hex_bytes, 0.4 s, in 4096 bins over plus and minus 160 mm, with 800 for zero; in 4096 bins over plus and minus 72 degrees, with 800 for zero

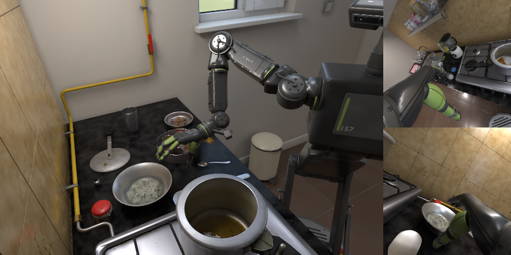R -81 551 627, -47 78 -42, -75 -60 -27, 96, tips 15 -12 123, 21 106 124, 4 106 125, -13 107 122, -28 104 102. L 409 110 355, 0 100 0, 34 0 94, 96, tips 15 12 123, 21 -106 124, 4 -106 125, -13 -107 122, -28 -104 102. Camera 678, -2 55 84, 100 4 0

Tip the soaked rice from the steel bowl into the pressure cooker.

7A67D58678008008003B18028D580E7FE72E81080172D80080172A80180078E83F800800800800800800000800800800800800800800800800800800800800800800
